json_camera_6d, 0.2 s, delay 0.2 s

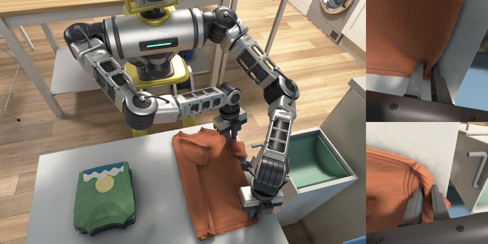R 181 65 863, 17 74 65, 89 -40 22, 16. L 216 278 696, 2 75 66, 99 -10 9, 14. Base. Camera 1439, 1 -62 -79
{"right": {"position": [0.181, 0.065, 0.863], "rotation": [-0.428, -0.541, 0.724, 0.887, -0.404, 0.222], "gripper": 0.016}, "left": {"position": [0.216, 0.278, 0.696], "rotation": [-0.129, -0.654, 0.745, 0.991, -0.098, 0.086], "gripper": 0.014}, "base": [0.000, 0.000, 0.000]}

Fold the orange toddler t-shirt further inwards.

{"right": {"position": [0.176, 0.068, 0.862], "rotation": [-0.428, -0.543, 0.722, 0.887, -0.405, 0.221], "gripper": 0.006}, "left": {"position": [0.211, 0.280, 0.699], "rotation": [-0.130, -0.656, 0.743, 0.991, -0.097, 0.088], "gripper": 0.006}, "base": [0.000, 0.000, 0.000]}
